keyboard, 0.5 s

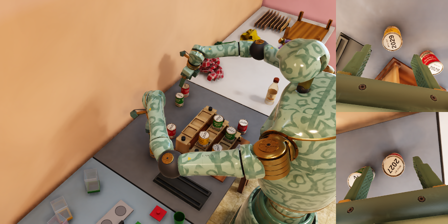R 112 1044 1320, -24 96 16, 58 1 81, 73. L -40 1013 895, 1 100 0, 23 0 97, 73. Base. Camera 1142, 1 70 72, 100 -2 0

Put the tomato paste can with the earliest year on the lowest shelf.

R> f13 L> w1
